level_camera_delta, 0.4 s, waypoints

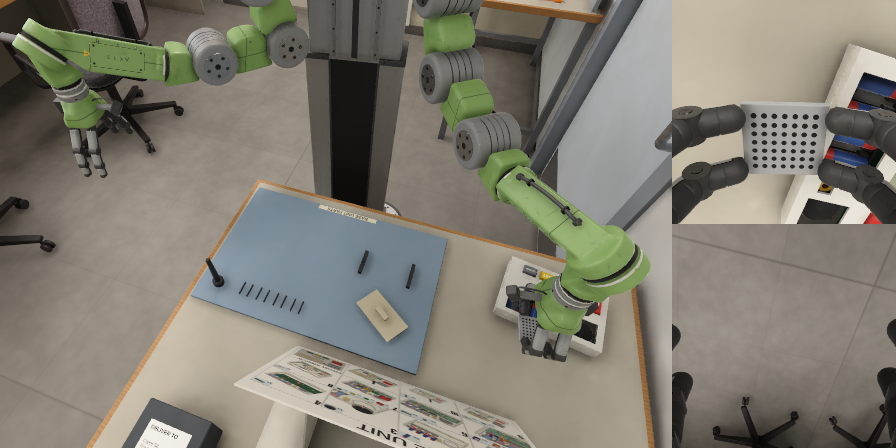R -540 632 699, 0 100 0, -8 0 -100, 126, tips 18 -74 147, 18 74 147, -18 74 147, -18 -74 147. L 367 713 285, -1 100 0, 23 0 97, 45, tips 18 31 132, 18 -30 131, -18 -30 131, -18 30 132. Base. Camera 1579, 0 80 60, 100 0 0

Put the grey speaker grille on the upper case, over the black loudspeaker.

R500500500m500500500 L602501512500526499485t500496499i500506498m500507498r500493498 B500500500
